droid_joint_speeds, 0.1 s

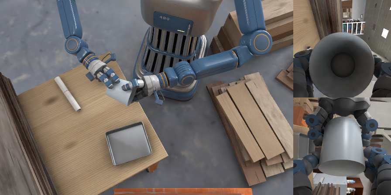R joints 62 86 71 90 4 29 -110, 604 -125 1035, 51 86 0, 0 -1 100, 70, tips 0 -48 116, 16 45 117, -15 45 117. L joints 46 102 76 97 46 -4 18, 611 -63 1035, 59 -81 0, 0 0 100, 78, tips 0 51 116, 15 -50 117, -15 -49 117. Torso joints 243. Camera 925 107 2056, -29 -9 -95, -29 96 -1

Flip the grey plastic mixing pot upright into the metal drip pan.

[0.23, -0.10, 0.01, -0.08, -0.01, 0.33, 0.03, 0.35, 0.000, -0.014, 0.000, 0.001, 0.012, 0.001, 0.000, 0.019, 0.001, -0.06, -0.45, -0.27, -0.13, 0.17, 0.30, 0.13, 0.45, 0.000, 0.000, 0.000, 0.000, 0.000, 0.000, 0.000, 0.000, 0.000, 0.000]
